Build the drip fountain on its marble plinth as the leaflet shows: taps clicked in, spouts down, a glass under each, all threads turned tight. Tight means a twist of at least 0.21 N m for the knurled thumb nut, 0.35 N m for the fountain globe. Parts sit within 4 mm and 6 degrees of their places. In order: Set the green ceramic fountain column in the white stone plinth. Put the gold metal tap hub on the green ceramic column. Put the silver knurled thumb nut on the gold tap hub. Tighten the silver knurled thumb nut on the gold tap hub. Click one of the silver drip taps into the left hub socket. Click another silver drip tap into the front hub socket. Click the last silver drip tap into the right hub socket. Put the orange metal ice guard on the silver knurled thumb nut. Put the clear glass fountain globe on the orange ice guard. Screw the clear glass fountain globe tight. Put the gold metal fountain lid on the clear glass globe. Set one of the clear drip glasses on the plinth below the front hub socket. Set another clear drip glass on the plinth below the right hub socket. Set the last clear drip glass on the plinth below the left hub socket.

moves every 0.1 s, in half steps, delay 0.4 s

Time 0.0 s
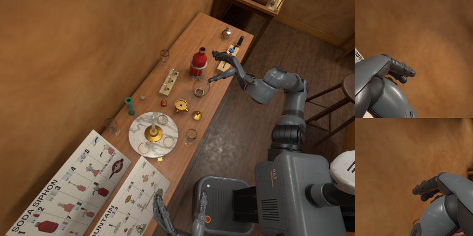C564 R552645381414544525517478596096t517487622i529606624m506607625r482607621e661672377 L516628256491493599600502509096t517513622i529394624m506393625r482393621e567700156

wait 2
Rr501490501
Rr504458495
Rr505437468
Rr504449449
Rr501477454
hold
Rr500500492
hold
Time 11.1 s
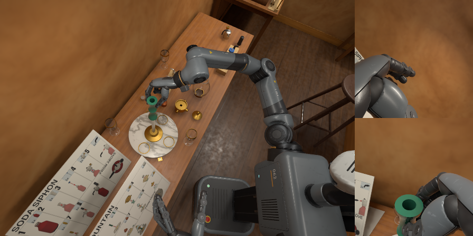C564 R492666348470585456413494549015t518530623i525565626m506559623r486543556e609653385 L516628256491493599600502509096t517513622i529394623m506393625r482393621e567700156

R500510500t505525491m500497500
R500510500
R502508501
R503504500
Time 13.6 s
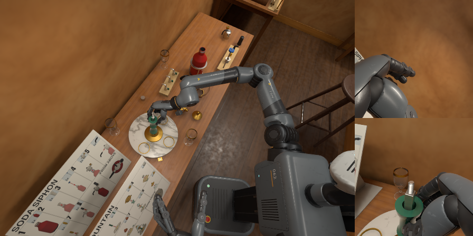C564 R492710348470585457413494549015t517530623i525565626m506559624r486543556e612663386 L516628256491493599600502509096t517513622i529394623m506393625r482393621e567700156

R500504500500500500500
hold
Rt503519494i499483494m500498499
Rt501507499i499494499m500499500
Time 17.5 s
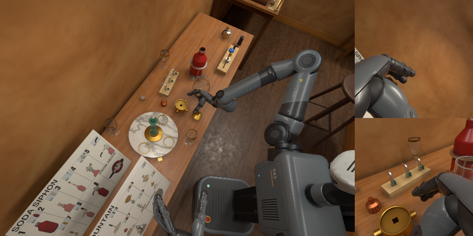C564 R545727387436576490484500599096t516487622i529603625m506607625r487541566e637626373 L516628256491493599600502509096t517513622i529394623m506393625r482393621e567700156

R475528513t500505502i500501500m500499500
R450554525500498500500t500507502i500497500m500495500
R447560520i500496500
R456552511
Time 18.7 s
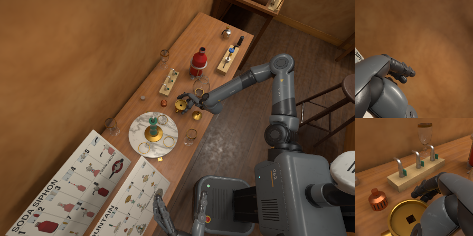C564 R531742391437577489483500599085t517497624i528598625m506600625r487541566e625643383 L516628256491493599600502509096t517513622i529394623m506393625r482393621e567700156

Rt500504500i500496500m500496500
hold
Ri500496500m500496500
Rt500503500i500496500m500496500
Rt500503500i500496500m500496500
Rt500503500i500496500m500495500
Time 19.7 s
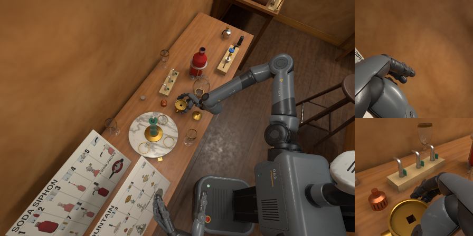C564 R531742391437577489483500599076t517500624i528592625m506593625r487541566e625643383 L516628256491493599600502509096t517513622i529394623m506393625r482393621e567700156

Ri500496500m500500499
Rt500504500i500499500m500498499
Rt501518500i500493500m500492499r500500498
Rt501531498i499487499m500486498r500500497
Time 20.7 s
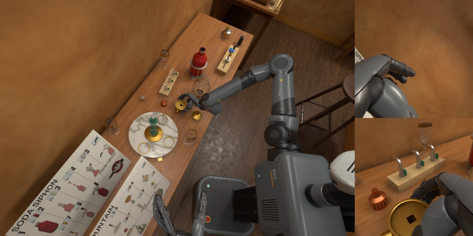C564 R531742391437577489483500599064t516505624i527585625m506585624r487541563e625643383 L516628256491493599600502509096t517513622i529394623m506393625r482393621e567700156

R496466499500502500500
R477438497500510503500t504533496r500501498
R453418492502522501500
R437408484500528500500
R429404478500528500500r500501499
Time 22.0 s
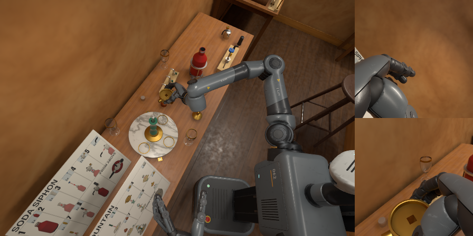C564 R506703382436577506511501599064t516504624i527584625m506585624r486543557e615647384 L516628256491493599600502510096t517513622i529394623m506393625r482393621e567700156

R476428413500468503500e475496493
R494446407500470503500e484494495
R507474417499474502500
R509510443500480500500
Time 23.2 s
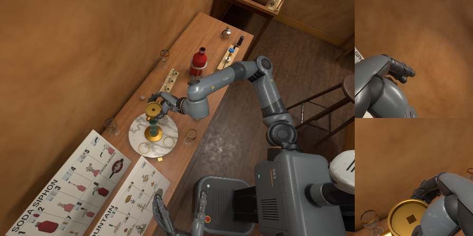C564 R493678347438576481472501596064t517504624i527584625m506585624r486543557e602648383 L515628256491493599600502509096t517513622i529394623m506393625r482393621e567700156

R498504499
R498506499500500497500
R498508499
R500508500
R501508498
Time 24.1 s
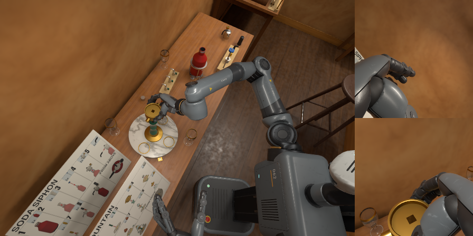C564 R492681347439577481472501596064t517504624i527584625m506585624r486543557e601649383 L515628256491493599600502509096t517513622i529394623m506393625r482393621e567700156

R501506498
R501506498
R503508500
R503508500
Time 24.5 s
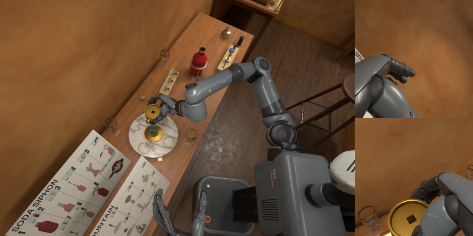C564 R492683347439577481472501596064t517504624i527584625m506585624r486543557e601649383 L516628256491493599600502509096t517513622i529394623m506393625r482393621e567700156

R502508501
R501508498
R503504500
hold
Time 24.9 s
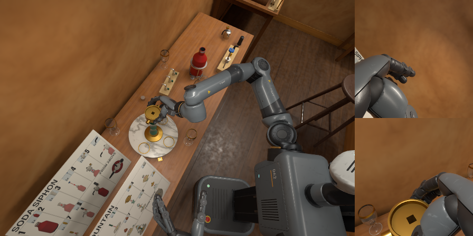C564 R492686346439577481472501596064t517504624i527584625m506585624r486543557e601650383 L515628256491493599600502509096t517513622i529394623m506393625r482393621e567700156

hold
hold
hold
hold
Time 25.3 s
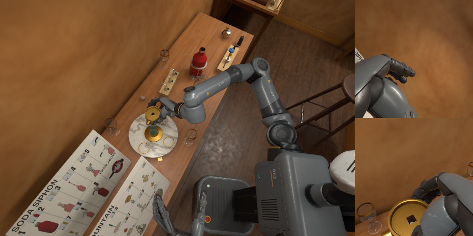C564 R492688347439577481472501596064t517504624i527584625m506585624r486543557e600651383 L515628256491493599600502509096t517513622i529394623m506393625r482393621e567700156

R503494500
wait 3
R503510500
R501524498t502534496m500483497
R501526498500502500500
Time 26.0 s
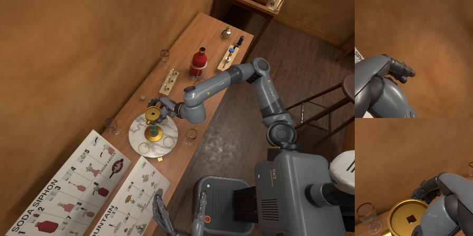C564 R492688347439577481472501596064t517504624i527584625m506585624r486543557e601651383 L515628256491493599600502509096t517513622i529394623m506393625r482393621e567700156

R503522500
R503518500
R503514500
R503506500
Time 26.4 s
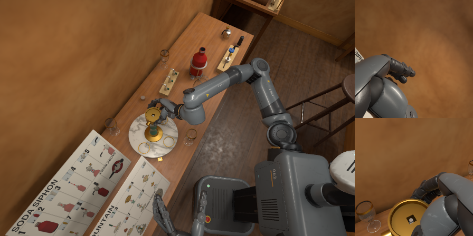C564 R492691346439577481472501596064t517504624i527584625m506585624r486543557e600651383 L516628256491493599600502509096t517513622i529394623m506393625r482393621e567700156

hold
hold
R502504501t501517500i499492500m500491499
R502506501t499500500i500499500m500499500
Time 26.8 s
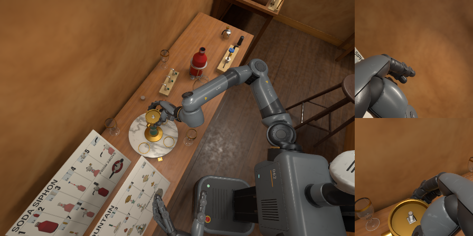C564 R492695346439577482473501596064t516504624i527584625m506585624r486543557e600653383 L515628256491493599600502509096t517513622i529394623m506393625r482393621e567700156

Rt500499500i500501500m500501500
R500506500500500500500t500499500i500502500m500502500
Rt500499500i500502500m500502500
Rt500498500i500502500m500503500
Rt500492500i501510500m500510500r500499504
R503496500t500491500i501511500m500510500r500499505
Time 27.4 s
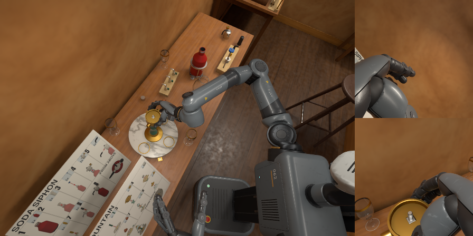C564 R492695347439577482473501596068t517502624i527586625m506587624r486543557e600653383 L516628256491493599600502509096t517513622i529394623m506393625r482393621e567700156

R510488503t500496500r500499505
R518478506r500499505
R525468507r500499505
R533456510
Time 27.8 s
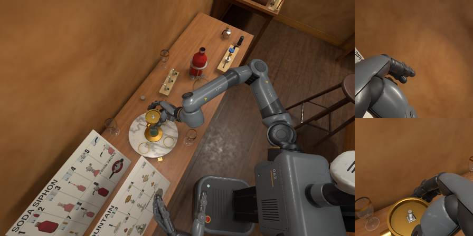C564 R492696346439577482473501596081t516496624i528593625m506594625r487542559e600653383 L516628256491493599600502509096t517513622i529394623m506393625r482393621e567700156

R541446512t500501500
R544444512
R528464506
R509488502
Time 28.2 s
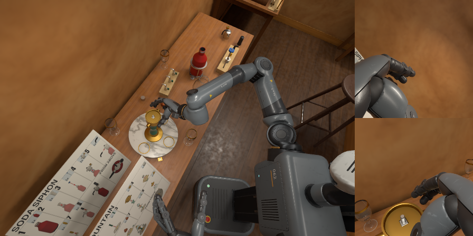C564 R497690348438577482473501596088t516494624i528598625m506598624r487540566e604650384 L516628256491493599600502509096t517513622i529394623m506393625r482393621e567700156

hold
hold
hold
hold
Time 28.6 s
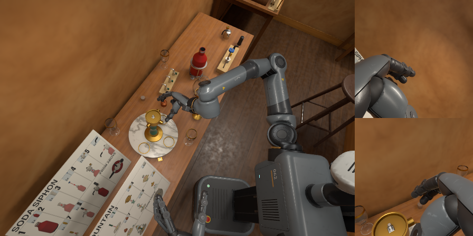C564 R504681350438576482473501596087t517495624i528598625m506598624r487540566e614643383 L516628256491493599600502509096t517513622i529394623m506393625r482393621e567700156

R495498509482516501500t500504500i500495500m500494500
R487500517463532502500t500510500i499489500m500489500
R483500522458538502500t500510500i499489500m500488500
R486500522459538504500t500509500i499489500m500488500
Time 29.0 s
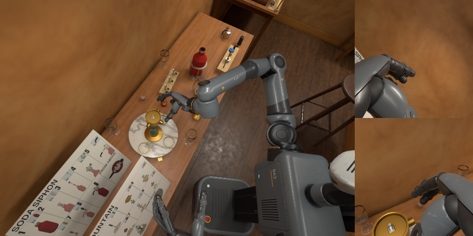C564 R504681350438577482472501596087t517495624i528598625m506598624r487540566e614643383 L516628256491493599600502509096t517513622i529394623m506393625r482393621e567700156

R487500520459538504500t500509500i500496500m500495500
R488498519459540504500t500508500i500496500m500495500
R487500517461542505500t500502500i500496500
R485500519464542505500t500502500
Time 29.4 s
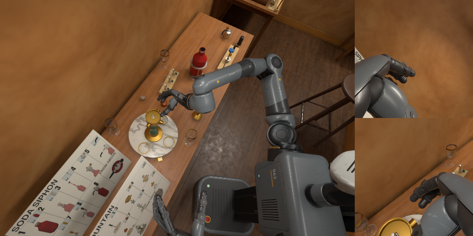C564 R501681353432570477494526596066t517505624i527587625m506587624r487540566e611645384 L515628256491493599600502509096t517513622i529394623m506393625r482393621e567700156

R485500519464542505500t500502500i500499500m500498500
R487500517464542505500t501513498i500495499m500493498r500500498
R488502519465544506500t500500499i500499500m500499500r500500501
R488502519465544506500t500498500m500502501r500500501e488504499
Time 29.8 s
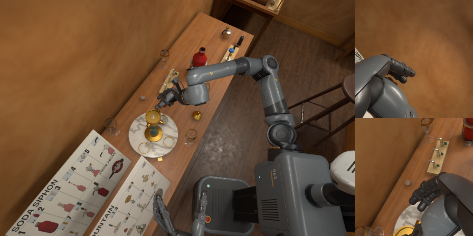C564 R498680357423560480521554582053t517512624i527581625m506581625r487540566e608647384 L516628256491493599600502509096t517513622i529394623m506393625r482393621e567700156

R487502517466544504500i500502500m500504501r500500501
R487500517466544504500
R487500517468546505500
R487502520468546505500
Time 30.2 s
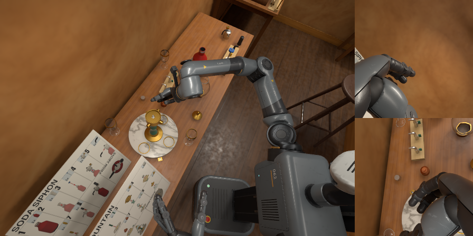C564 R495680362415553491541574553044t517517623i526578625m506577624r487540566e604650384 L516628256491493599600502509096t517513622i529394623m506393625r482393621e567700156

R488502519468546505500
R488502519469548504500
R488504519470548502500
R487504520469548504500
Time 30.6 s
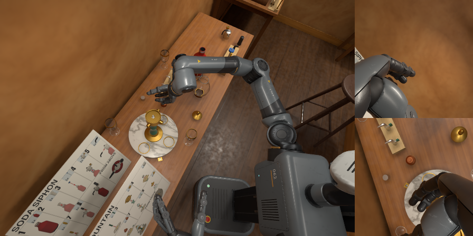C564 R491681367413549508550585516050t517514624i527580624m506580625r487540567e600651383 L516628256491493599600502509096t517513622i529394623m506393625r482393621e567700156

R487506520471548505500
R489508524472548504500
R489508524472548504500
R490508523472548504500
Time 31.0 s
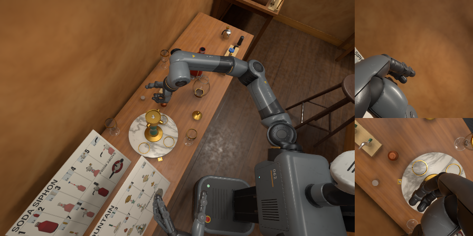C564 R489682372418551527546586478050t517514624i527580624m506580625r487540567e596654382 L516628256491493599600502509096t517513622i529394623m506393625r482393621e567700156

R490510523472548501500
R492512524472548501500
R492514524473548502500
R493516525473550502500
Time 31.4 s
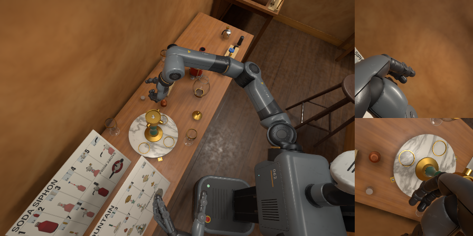C564 R487683377430556544529578445050t517514624i527580624m506580625r487540567e593656381 L516628256491493599600502509096t517513622i529394623m506393625r482393621e567700156

R495516526473550502500
R496518528473550502500
R496520528475550503500
R498522526476550502500
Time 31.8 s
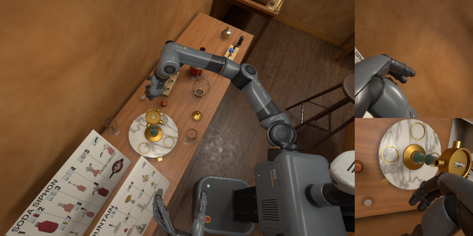C564 R486687383448566553503564423050t517514624i527580624m506580625r487540567e590658380 L516628256491493599600502509096t517513622i529394623m506393625r482393621e567700156

R498526526474550500500
R499528527474550500500
R499530527476550502500
R499532527475550503500
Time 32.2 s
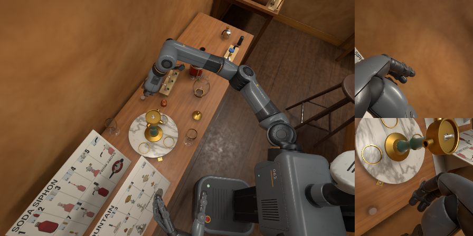C564 R486692389468577555470547417050t517514624i527580624m506580625r487540567e588660380 L516628256491493599600502509096t517513622i529394623m506393625r482393621e567700156

R498534526475550503500
R496538525476550502500
R494542524478550503500
R493546522476552504500
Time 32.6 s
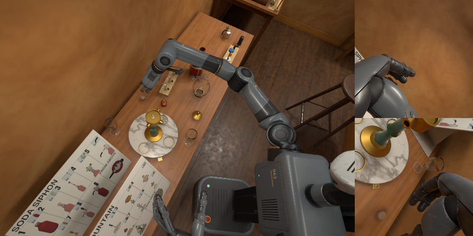C564 R486698395487587548439531427050t517514624i527580624m506580625r487540567e588662379 L516628256491493599600502509096t517513622i529394623m506393625r482393621e567700156

R491546521477552507500
R488550519477550507500
R482552514477550507500
R479556511477550510500
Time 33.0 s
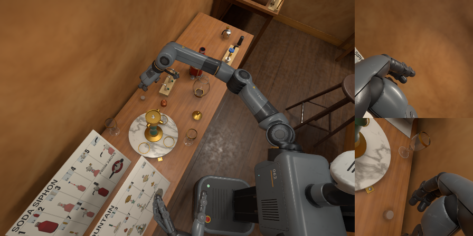C564 R486707400501595533415518451050t517514624i527580624m506580625r487540567e587666379 L516628256491493599600502509096t517513622i529394623m506393625r482393621e567700156

R477556507477550513500
R476552504480546512500
R486532502487528507500
R496510499
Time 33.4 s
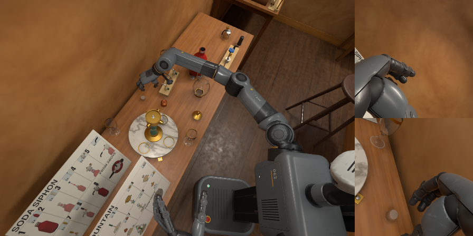C564 R483719403505599513401507485050t517514624i527580624m506580625r487540567e587671379 L516628256491493599600502509096t517513622i529394623m506393625r482393621e567700156

R498498499
R500498500502500501500
hold
R500500500
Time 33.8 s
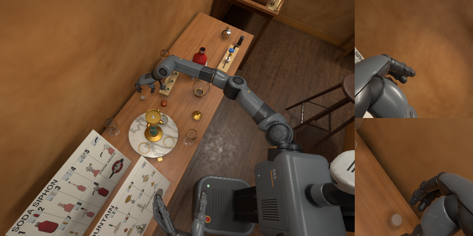C564 R479728404500600500401500512050t517514624i527580624m506580625r487540567e586676377 L516628256491493599600502509096t517513622i529394623m506393625r482393621e567700156

hold
hold
hold
R498500499
hold
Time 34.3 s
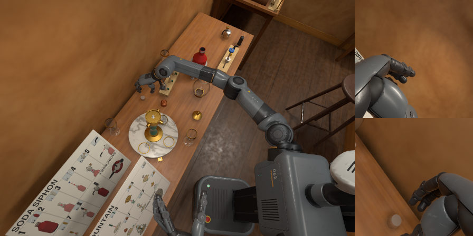C564 R479728404499600500401499512050t517514624i527580624m506580625r487540567e586676378 L516628256491493599600502509096t517513622i529394623m506393625r482393621e567700156

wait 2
R484536501t500506500i500495500m500495500
R470570502
R472578501t500506500i500495500m500495500
R484564501i500499500m500499500
R494548501t501513497i500494499m500494498r500500498
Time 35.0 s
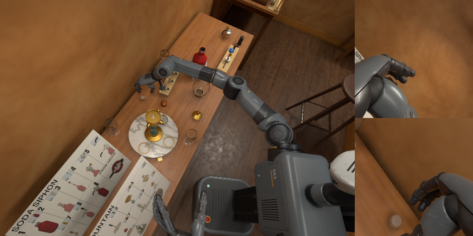C564 R478728404499600500401499512050t517514624i527580624m506580625r487540567e586676377 L516628256491493599600502509096t517513622i529394623m506393625r482393621e567700156

R500534500t500503499i500499500m500498500r500499500
R500518500t501512498i500494500m500493499r500500498
Rt499493501i500501501m500501501r500500501
hold
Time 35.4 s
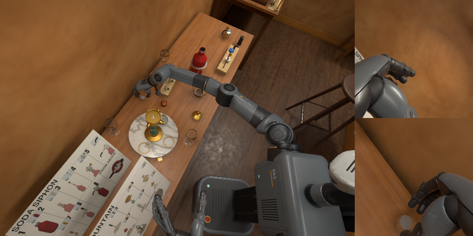C564 R473743404500600500401500512038t517520624i526575624m506575625r487540567e577683370 L515629256491493599600502510096t517513622i529394623m506393625r482393621e567700156

hold
Rt500502501i500496500m500497501
Ri499494500m500495500
Rt500505500i499494500m500495500
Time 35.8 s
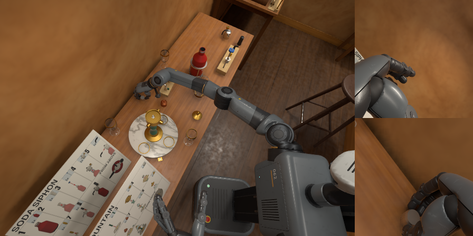C564 R473748404500600500401500512025t517528622i526570624m506570624r487540565e576685368 L516628256491493599600502509096t517513622i529394623m506393625r482393621e567700156

Rt500506500i499494500m500494500
Rt500505500i500500499m500495500
Rt500505500i500501500m500494500
Rt500503499i500496499m500498499
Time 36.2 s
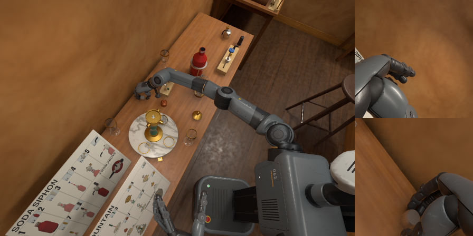C564 R473747404500600500401499512029t517523624i526569625m506569625r487540567e576685368 L516628256491493599600502509096t517513622i529394623m506393625r482393621e567700156

Rt501507498i499493499m500496498r500500498
Rr500500497
Rt501509497m500496498
Rt501510497r500500497
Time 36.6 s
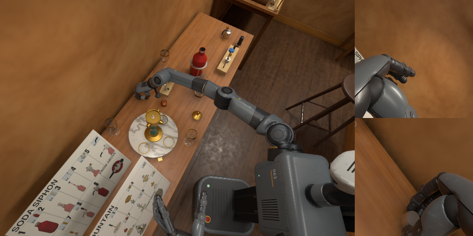C564 R473747404500600500401499512022t517527624i525567625m506565625r487540567e576685368 L516628256491493599600502509096t517513622i529394623m506393625r482393621e567700156

Rr500500497
Rt501509498r500500497
R500496500499500502500r500500497
R498476499
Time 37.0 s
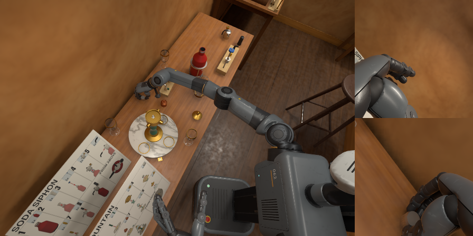C564 R473748404500600500401499512020t517527624i525564625m506564625r487540564e576685368 L516628256491493599600502509096t517513622i529394623m506393625r482393621e567700156

R498450499499498507500r500501497
R495422496500494523500
R492404491502492537500t501510498i500494499m500495499
R492398484502492547500t501511497m500495498r500501499
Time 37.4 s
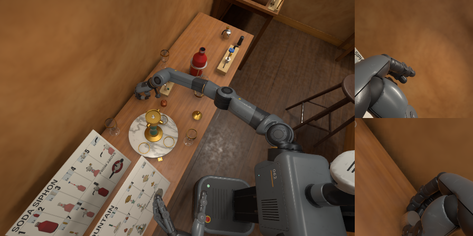C564 R473747404499600500401499512020t517528623i525564625m506564625r487540560e576685368 L516628256491493599600502509096t517513622i529394623m506393625r482393621e567700156

R493400477500492553500t501513497i499493498m500494498
R494408472498494554500r500501499
R496416469498498554500r500501499
R499422469497504556500
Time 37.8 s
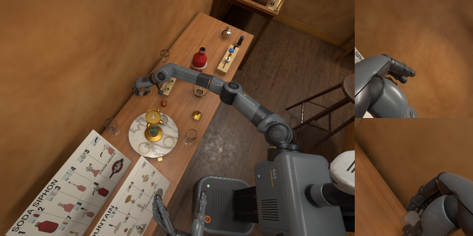C564 R471732403483599501402483508020t517528623i525564625m506564625r487541558e585682375 L516628256491493599600502509096t517513622i529394623m506393625r482393621e567700156

R501424470495510555500
R503424470491518551500
R504422462484522546500
R503432460484520531500e517454523
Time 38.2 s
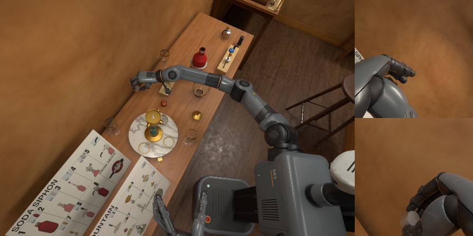C564 R468711397447584501416447504019t516528623i525564625m506564625r486542557e600686380 L516628256491493599600502509096t517513622i529394623m506393625r482393621e567700156

R503446467485518513500e511404539
R507456475485518506500e504412528
R507460478485518503500
R506452469485514493500
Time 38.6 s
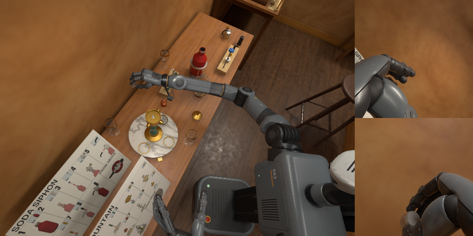C564 R468693390419559505442420516019t516528623i525564625m506564625r486543556e607696378 L516628256491493599600502509096t517513622i529394623m506393625r482393621e567700156

R509446459483510479500
R514442455483510469500
R518446451486504459500
R520452448490496451500
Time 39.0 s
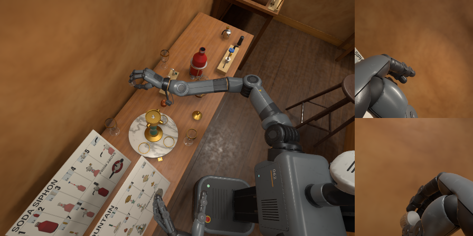C564 R469682384416553510452418533019t516528623i525564625m506564625r486543556e608679384 L516628256491493599600502509096t517513622i529394623m506393625r482393621e567700156

R527462442495490448500
R535472436498484448500
R542490429502478448500
R548514428505476448500
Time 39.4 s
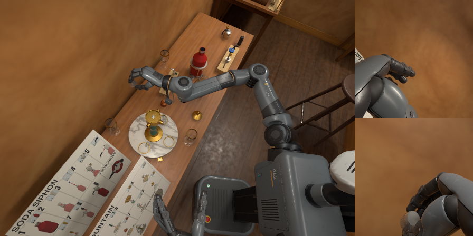C564 R471671374429570507439435545019t516528623i525564625m506564625r486543556e607660385 L516628256491493599600502509096t517513622i529394623m506393625r482393621e567700156

R549542437507476452500
R546564447507476455500
R538568464505478464500
R526558477504484472500
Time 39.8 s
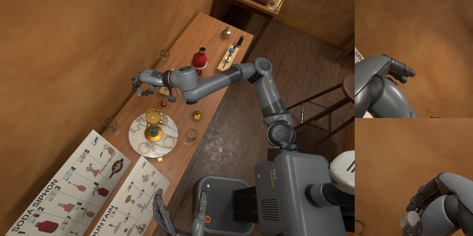C564 R479666360461592499415464538019t516528623i525564625m506564625r486543556e603651383 L516628256491493599600502509096t517513622i529394623m506393625r482393621e567700156

R514538488502492484500
R505514496
hold
R500498500500500500500
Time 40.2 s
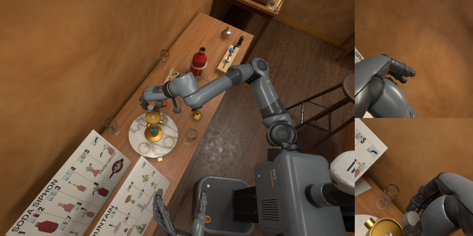C564 R490678348493600499402493521019t516528623i525564625m506564625r486543556e599651382 L516628256491493599600502509096t517513622i529394623m506393625r482393621e567700156

hold
R498502499
R498506499500500503500
R498508499
